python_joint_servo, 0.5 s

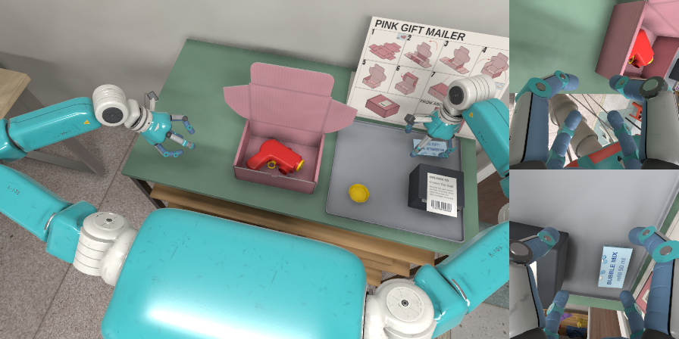R joints 79 68 -68 79 -85 91 -118, 537 -385 937, 0 1 -100, 84 -55 0, 94, tips 0 -54 123, 53 0 123, 0 54 123, -53 0 123. L joints 48 95 -35 134 -67 56 25, 362 251 986, 20 -54 -82, 86 -30 41, 47, tips 0 30 123, 30 0 124, 0 -30 123, -31 0 124. Torso joints 382. Base. Camera -26 -52 1723, 42 12 -90, 24 -97 -2
right.servo_j([1.378, 1.180, -1.179, 1.385, -1.485, 1.594, -2.059])
right.gripper.move(0.094)
right.move_thumb(0.000, -0.054, 0.123)
right.move_index(0.053, 0.000, 0.123)
right.move_middle(0.000, 0.054, 0.123)
right.move_ring(-0.053, 0.000, 0.123)
left.servo_j([0.831, 1.666, -0.606, 2.330, -1.171, 0.983, 0.439])
left.gripper.move(0.047)
left.move_thumb(0.000, 0.030, 0.123)
left.move_index(0.030, 0.000, 0.124)
left.move_middle(0.000, -0.030, 0.123)
left.move_ring(-0.031, 0.000, 0.124)
torso.move(0.382)
base.move(0.000, 0.000, 0.000)

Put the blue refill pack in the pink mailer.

right.servo_j([1.389, 0.969, -1.215, 0.806, -1.546, 1.552, -2.369])
left.servo_j([0.830, 1.667, -0.606, 2.332, -1.170, 0.982, 0.439])
left.move_thumb(0.000, 0.030, 0.124)
